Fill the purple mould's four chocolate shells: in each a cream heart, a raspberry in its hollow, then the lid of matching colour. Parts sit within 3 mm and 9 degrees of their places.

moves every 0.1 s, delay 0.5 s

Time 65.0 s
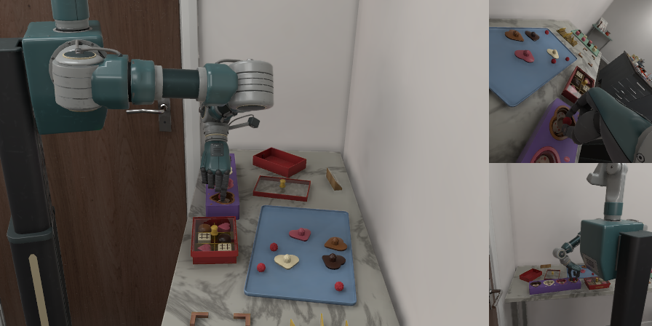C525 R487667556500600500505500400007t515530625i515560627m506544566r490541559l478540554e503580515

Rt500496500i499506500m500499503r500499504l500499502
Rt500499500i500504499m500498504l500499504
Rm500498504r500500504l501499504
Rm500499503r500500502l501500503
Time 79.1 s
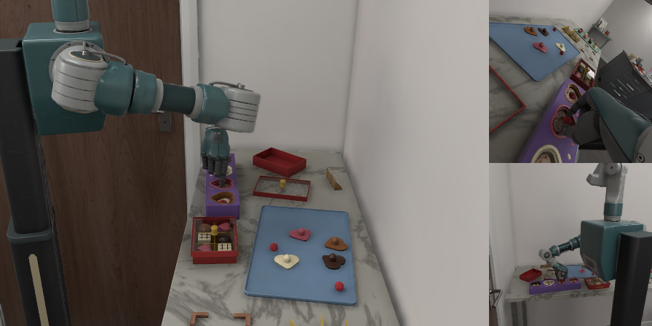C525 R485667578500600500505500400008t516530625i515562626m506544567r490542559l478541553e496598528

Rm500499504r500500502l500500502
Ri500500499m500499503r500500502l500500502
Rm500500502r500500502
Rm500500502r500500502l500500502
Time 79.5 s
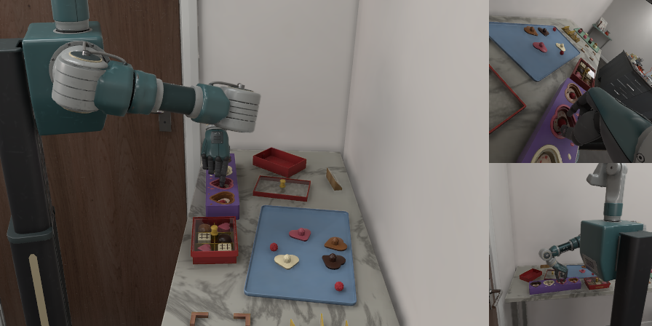C525 R486667578500600500505500400013t516527625i515565626m507544567r490542559l478541554e496598528

R499499500m500501502r500500502
R499495500500499500500r500500502l501500501
R500490499500498500500t500498500i500502500l501499501
R502485494500497500500r500499501
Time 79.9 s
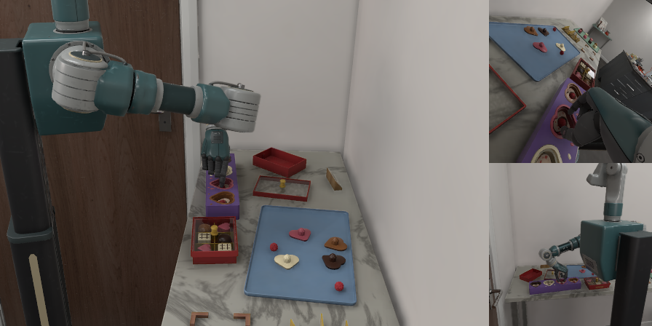C525 R486667578500600500505500400014t515526625i515567625m507542572r490542562l478541557e496598528

R506482487500496500500r500499501e509481488
R514484476500495499500e513467481
R520488467500494499500r500499501l501499501e514456476
R524493460500494500500e512462469
R525497457500495501500e509476463
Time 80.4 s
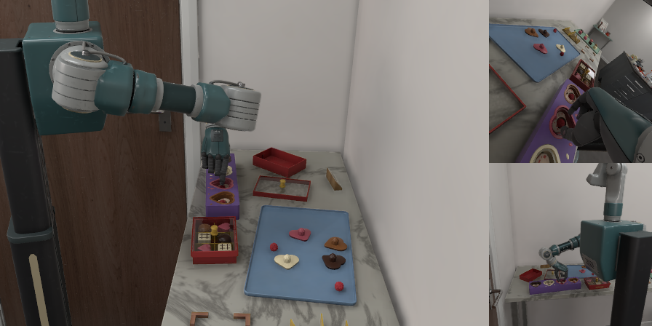C525 R486664577500600500508500400015t515526625i515569625m507543574r490542565l478540559e497595526

R525499456500495501500
R526500456500495500500
R526500457500495499500
R525499457499494499500e499476467
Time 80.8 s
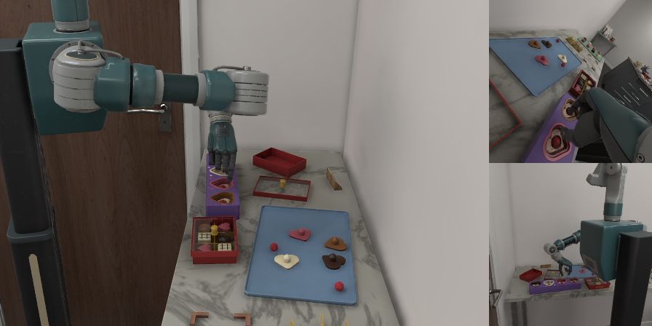C525 R493658566501600500515500401017t515524625i515569625m507543574r490540566l479539560e503580516

R525499457499494500500e497475467
R525498457499495500500e495490460
R526499456500495500500e493499457
R526500456500495500500
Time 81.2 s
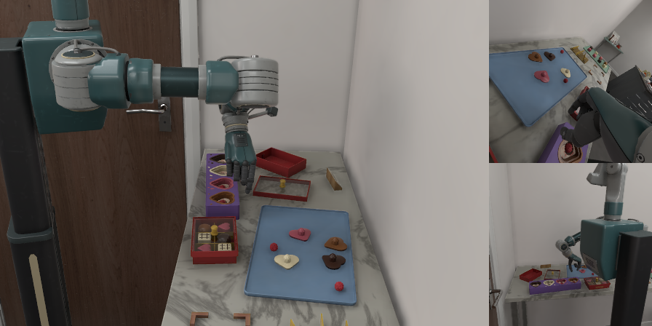C525 R505658547500600501523501403017t515524625i515569625m507543574r490540566l479539560e505574497

R525500457500495499500
R525499457499495499500
R525499457499495500500e486502464
R525499456500495500500e483507461
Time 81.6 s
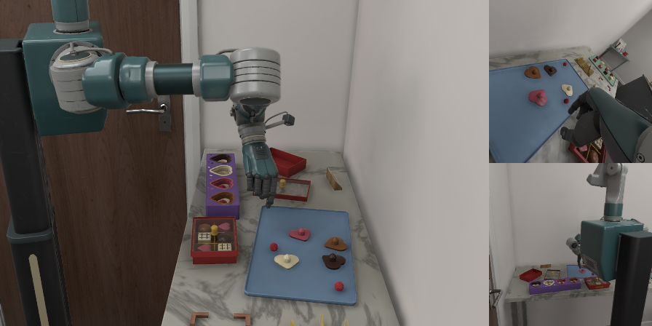C525 R517658529500600500531500405017t515524625i515569625m507543574r490540566l479539560e504568481

R525500456500495499500e482510463
R525499456499495499500e481510466
R525500457499495499500e484507474
R524503458500494500500
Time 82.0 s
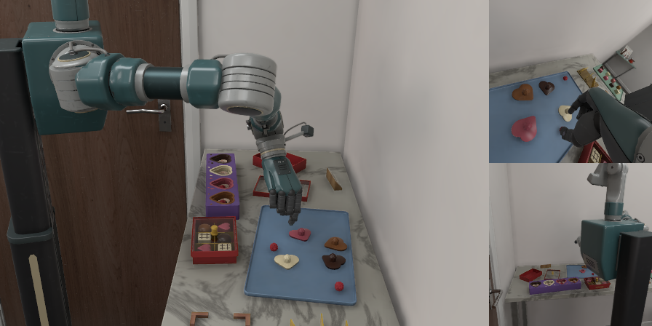C525 R529658510500600500539500408017t515524625i515569625m507543574r490540566l479539560e499567465

R522508462500494500500
R518514468500495499500e490514486
R512517479500495499500e495515492
R506518488499495499500e497512497
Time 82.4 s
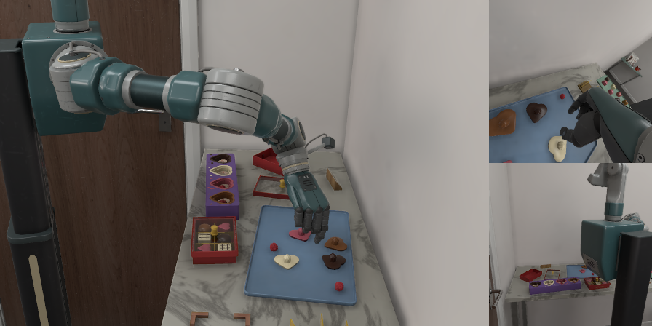C525 R542658491500600500546500411017t515524625i515569625m507543574r490540566l479539560e491570450

R502513496499495499500
R499507500500496500500
R498502501500497500500
hold
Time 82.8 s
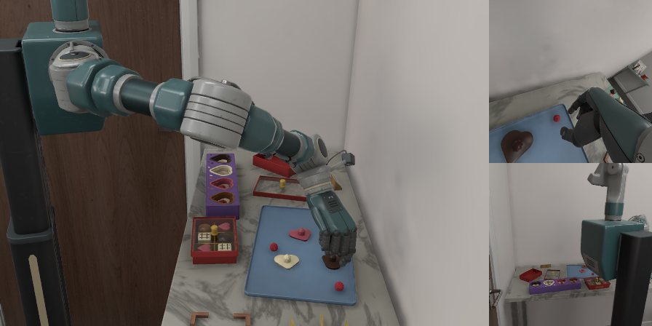C525 R551663476500600500553500415017t515524625i515569625m507543574r490540566l479539560e487574444

hold
hold
R499499501
hold
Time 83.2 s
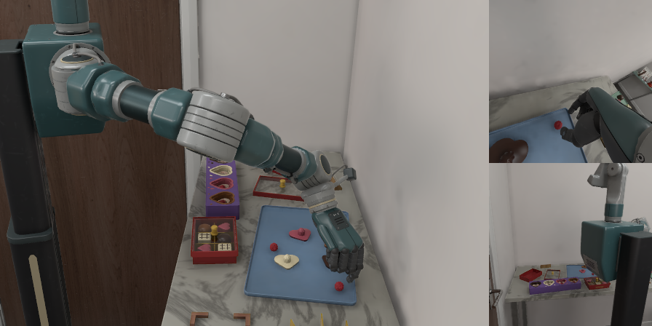C525 R553668474500600500559500419017t515524625i515569625m507543574r490540566l479539560e487576444

hold
R499503502
R499506503
R499507504
R499507504
R499510503
R499512501t500503500i500498500
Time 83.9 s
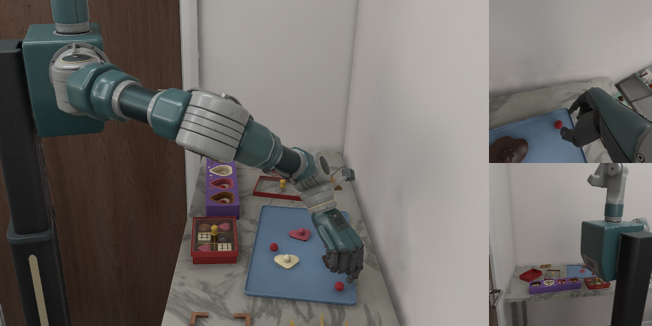C525 R553668474500600500559500419017t515524625i515569625m507543574r490540566l479539560e487576444

R499510500l500500499
R499505500t501506499i501495499m500500497r500500498l500500498
R498502501t500501500i500501500m499500500r500501500l500501500
Rt500504499i500497499m499500500r500500499l500501500
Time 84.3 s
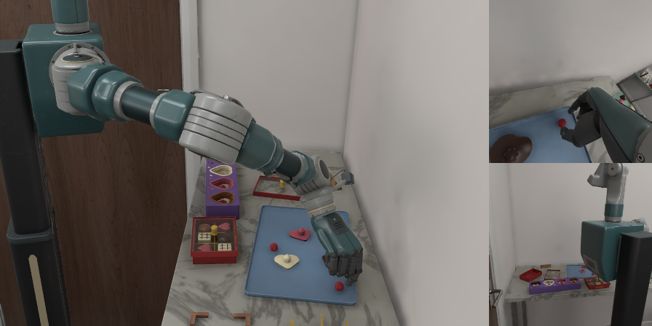C525 R553672475500600500559500419017t515524625i515569625m507543574r490540566l479539560e489578446

Rt499498501i499501501m500500502r500500501l500500501
Rt500502500i500499500
Rt500504499i500497500m500501498r500500498l500500498
Rt500504500i500497500m500501501r500500501l501500500
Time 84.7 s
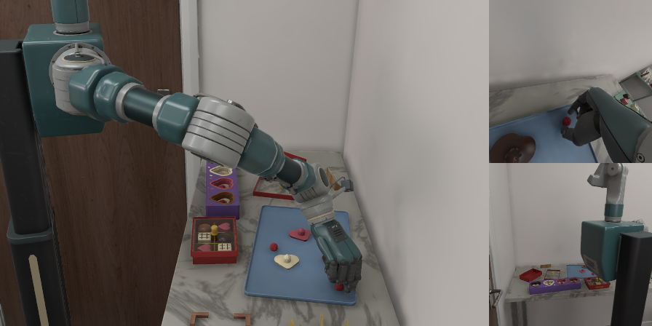C525 R553676475500600500559500419011t515529624i515566625m507543573r490540565l479539559e489580447

Rt500504500i500497500r500500501
Ri500497501m500500502
Rt500499500i500498500
Rt500503499i500496499m500500499r500500499l500500499
Rm500500497r500500497l500500498
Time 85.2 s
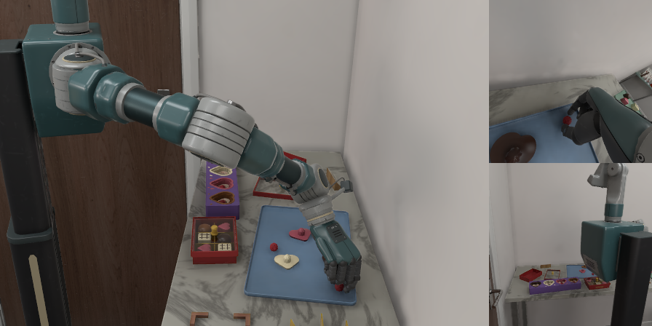C525 R553676475500600500559500419007t515532624i515565625m506544573r490540565l479539559e489580447

Rt500506499i500496499l500500497
Rm500500497r500500497
Rm500500497r500501498l500501498
Rm500500497r500501498
Rl500501499
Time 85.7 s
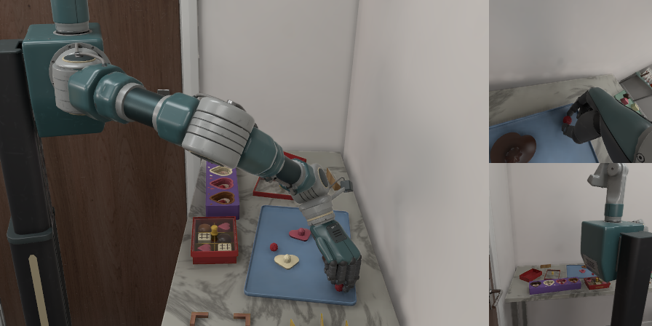C525 R553676475500600500559500419007t515532624i515563625m506544574r490540566l479539559e489580447

R499499500
R499495500
R499490501500499499500
R498482503500494499500
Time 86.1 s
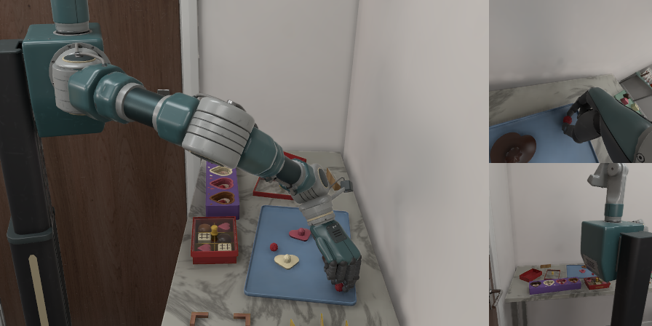C525 R553676475500600500559500419006t515533624i515563625m507544570r490540562l479540556e489580447

R496474505500488500500
R493468514500484500500
R489468524500482500500
R485475535500481500500
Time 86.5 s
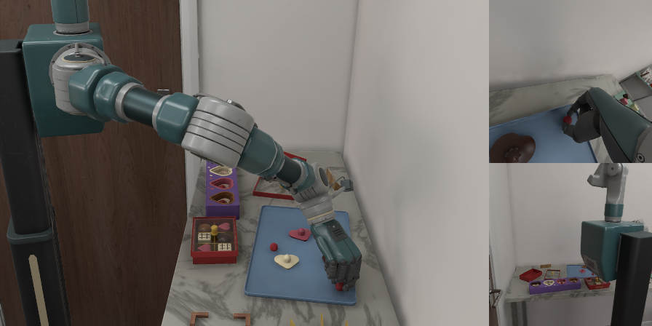C525 R553674475500600500560500420006t515533624i515563625m507544569r490541561l478540556e489579446

R482485542500481500500e501493501
R480493545500481500500e506494507
R479498547500481500500
R479500547500481500500
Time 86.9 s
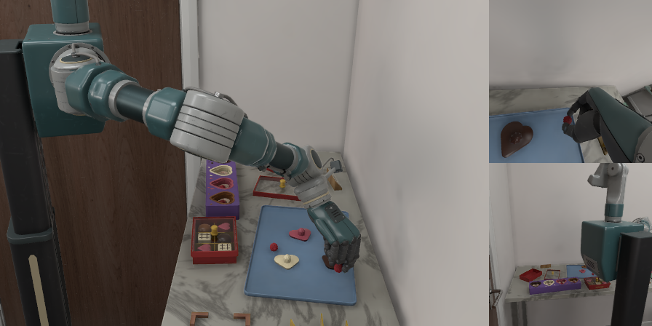C525 R550662481500600500576500434006t515533624i515563625m507544569r490541561l478540556e484574440

R478500546500481501500
R479500546500481500500
R479500547500481500500
R479500547500480500500t501505499i501495499m500500499r500501499l500500499e514498521
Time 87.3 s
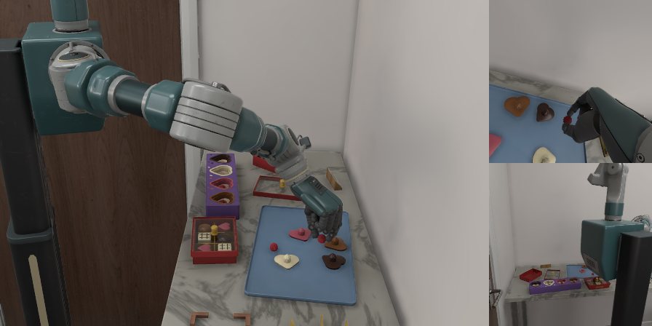C525 R541658499501600500591499459006t515533624i515563625m507544569r490541561l478540556e486571443

R479499547501480500500
R479499547501481500500
R478500546500481500500m500500499r500500499
R479500546500481500500
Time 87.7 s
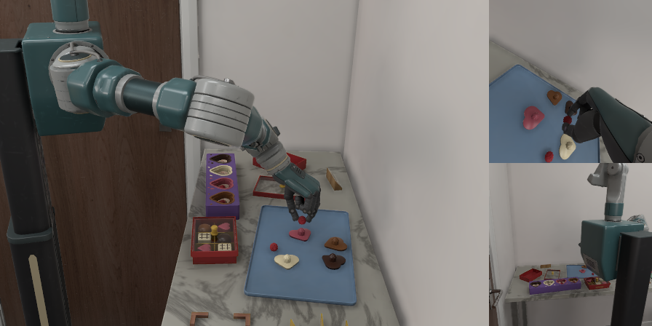C525 R532658519500600499599499486006t515533624i515563625m507544569r490541561l478540556e491572450

R479500547500481501500l501500499
R479499547500481500500m500500499e512499530
R479499547500481500500t500503499i500498499e511499532
R479499546500481500500t499499501i499501501m499500507r500499506l500499506e510497533
